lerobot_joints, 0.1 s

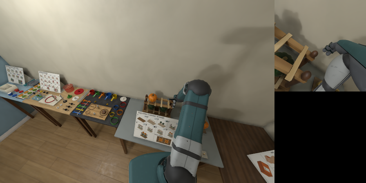R joints 27 48 98 -6 -1, 628 -272 279, 4 -3 -100, 89 -45 4, 96, tips 15 -23 117, 21 117 117, 4 117 119. Torso joints 936. Base. Camera 23 167 1033, 73 -6 -68, -8 -100 0
{"j1.pos": 26.9, "j2.pos": 48.5, "j3.pos": 97.8, "j4.pos": -5.9, "j5.pos": -0.6, "grip.pos": 100, "thumb_x.pos": 15.2, "thumb_y.pos": -22.9, "thumb_z.pos": 116.6, "index_x.pos": 21.2, "index_y.pos": 116.8, "index_z.pos": 117.3, "middle_x.pos": 4.2, "middle_y.pos": 117.0, "middle_z.pos": 119.1, "t1.pos": 935.8, "forward.pos": 0.0, "left.pos": 0.0, "turn_left.pos": 0.0}

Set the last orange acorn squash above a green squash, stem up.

{"j1.pos": 31.9, "j2.pos": 50.4, "j3.pos": 97.4, "j4.pos": -7.3, "j5.pos": -1.0, "grip.pos": 100, "thumb_x.pos": 15.1, "thumb_y.pos": -23.0, "thumb_z.pos": 116.8, "index_x.pos": 21.2, "index_y.pos": 117.1, "index_z.pos": 117.0, "middle_x.pos": 4.2, "middle_y.pos": 117.6, "middle_z.pos": 118.6, "t1.pos": 935.8, "forward.pos": 0.0, "left.pos": 0.0, "turn_left.pos": 0.0}
